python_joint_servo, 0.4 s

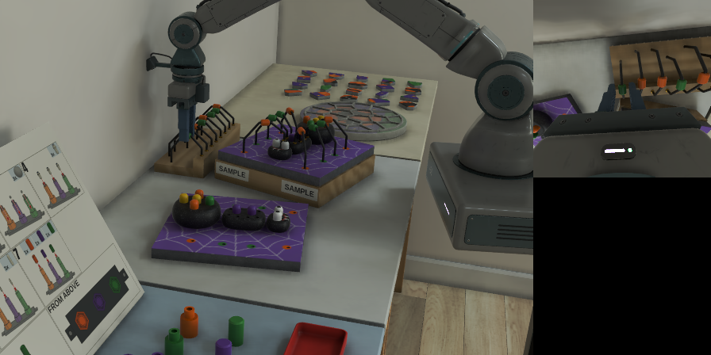R joints 18 54 12 68 -12 59 7, 692 -132 891, 0 0 -100, -20 -98 0, 24. Torso joints 521. Base. Camera 466 1450 1419, 3 -93 -36, -100 -5 5
arm.servo_j([0.320, 0.943, 0.217, 1.192, -0.211, 1.026, 0.123])
arm.gripper.move(0.024)
torso.move(0.521)
base.move(0.000, 0.000, 0.000)

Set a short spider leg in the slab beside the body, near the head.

arm.servo_j([0.319, 0.946, 0.216, 1.191, -0.211, 1.025, 0.123])
arm.gripper.move(0.000)
